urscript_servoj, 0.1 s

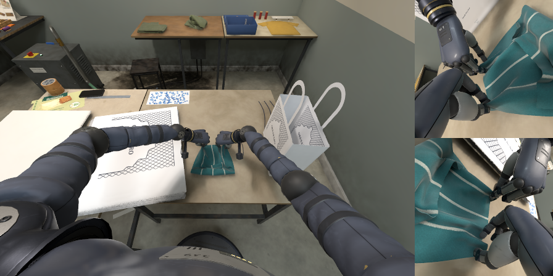R joints 46 -1 -51 33 72 -45 -84, 618 26 15, 26 -1 -97, 4 100 0, 11, tips 14 27 124, 15 61 125, 6 43 74, -10 40 66, -21 39 59. L joints 57 33 -94 69 89 -18 -48, 595 132 32, 27 4 -96, -36 93 -6, 0, tips 10 -39 125, 17 -49 125, 6 -45 63, -10 -43 56, -22 -42 51. Torso joints 799. Base. Camera 122 14 742, 59 12 -80, 19 -98 0
servoj([0.8104, -0.0194, -0.8936, 0.5845, 1.2549, -0.7872, -1.4746]) # right
rq_move(227) # right
set_thumb([0.014, 0.027, 0.124]) # right
set_index([0.015, 0.061, 0.125]) # right
set_middle([0.006, 0.043, 0.074]) # right
set_ring([-0.010, 0.040, 0.066]) # right
set_little([-0.021, 0.039, 0.059]) # right
servoj([0.9883, 0.5794, -1.6449, 1.1959, 1.5585, -0.3095, -0.8361]) # left
rq_move(255) # left
set_thumb([0.010, -0.039, 0.125]) # left
set_index([0.017, -0.049, 0.125]) # left
set_middle([0.006, -0.045, 0.063]) # left
set_ring([-0.010, -0.043, 0.056]) # left
set_little([-0.022, -0.042, 0.051]) # left
set_torso([0.799])
set_base([0.000, 0.000, 0.0000])

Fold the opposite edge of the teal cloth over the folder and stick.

servoj([0.8097, -0.0269, -0.8944, 0.5757, 1.2539, -0.7841, -1.4754]) # right
rq_move(244) # right
set_thumb([0.015, 0.032, 0.124]) # right
set_index([0.016, 0.056, 0.125]) # right
set_middle([0.006, 0.044, 0.074]) # right
servoj([0.9884, 0.5792, -1.6444, 1.1951, 1.5598, -0.3100, -0.8374]) # left
set_thumb([0.018, -0.063, 0.117]) # left
set_index([0.021, -0.030, 0.116]) # left
set_ring([-0.011, -0.043, 0.056]) # left
set_little([-0.021, -0.041, 0.051]) # left
set_base([0.000, 0.000, -0.0001])
